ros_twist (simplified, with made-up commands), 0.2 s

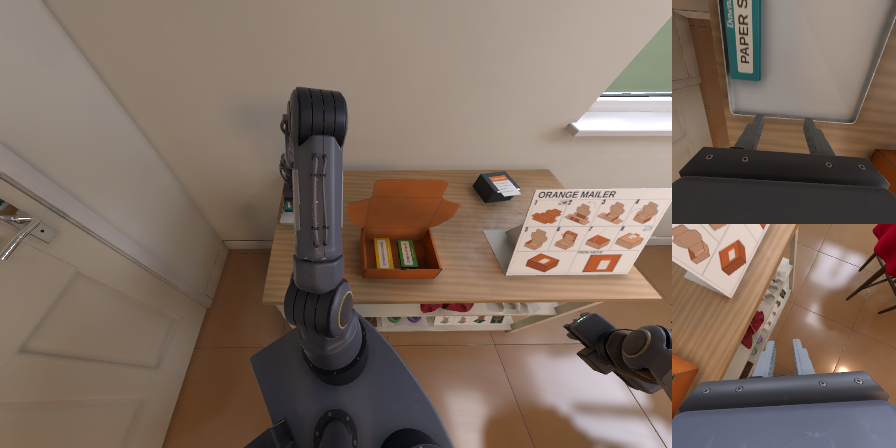R 488 -148 206, 47 -2 -88, -5 -100 0, 24. L 208 596 72, 0 0 -100, 84 -55 0, 57. Base. Head 57 53. Camera 12 64 727, 32 50 -80, 84 -54 0

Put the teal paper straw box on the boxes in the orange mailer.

right_twist: {linear: {x: 0.000, y: 0.000, z: 0.000}, angular: {x: 0.00, y: 0.00, z: 0.00}}
right_gripper: {position: 0.024}
left_twist: {linear: {x: 0.046, y: 0.261, z: -0.008}, angular: {x: 0.00, y: 0.00, z: 0.00}}
left_gripper: {position: 0.057}
cmd_vel: {linear: {x: 0.000, y: 0.000}, angular: {z: 0.00}}
head: {pan: 0.00, tilt: 0.00}
